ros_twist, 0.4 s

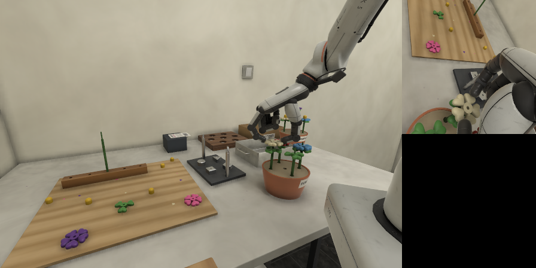R 296 -314 170, -1 0 -100, 99 12 0, 27, tips 23 33 156, 24 98 156, 9 64 89, -14 61 79, -31 60 72. Base. Camera 290 298 365, 37 -89 -27, -92 -38 -1

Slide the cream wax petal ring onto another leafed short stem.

twist: {linear: {x: 0.000, y: -0.001, z: -0.019}, angular: {x: 0.00, y: 0.00, z: -0.02}}
gripper: {position: 0.012}
thumb: {thumb_x: 0.003, thumb_y: 0.007, thumb_z: -0.003}
index: {index_x: 0.002, index_y: -0.006, index_z: -0.003}
middle: {middle_x: 0.000, middle_y: 0.000, middle_z: 0.000}
ring: {ring_x: 0.000, ring_y: 0.000, ring_z: 0.000}
little: {little_x: 0.000, little_y: 0.000, little_z: 0.000}
cmd_vel: {linear: {x: 0.000, y: 0.000}, angular: {z: 0.000}}
